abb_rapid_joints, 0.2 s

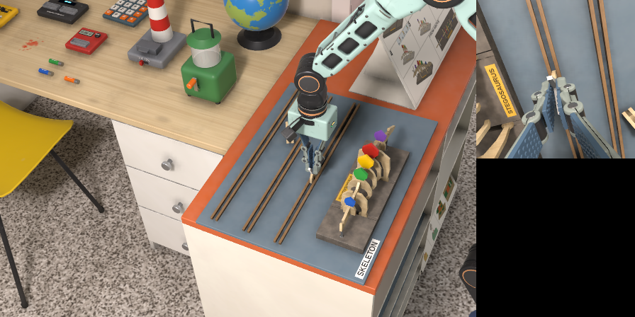R joints 7 46 12 98 -14 38 -77, 547 18 69, 0 0 -100, 100 -1 0, 5. Torso joints 366. Base. Camera 106 1025 1277, 37 -58 -73, -88 -46 -9
MoveAbsJ [6.8,45.9,11.9,98.0,-13.9,37.5,-76.9], vmax, fine, tool0;
g_MoveTo 5.3;
Set_torso [365.8];
Set_base [0.0,0.0,0.0];

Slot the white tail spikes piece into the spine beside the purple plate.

MoveAbsJ [7.4,42.7,11.6,99.7,-12.3,38.9,-74.7], vmax, fine, tool0;
g_MoveTo 0.0;
Set_base [0.1,0.0,0.0];
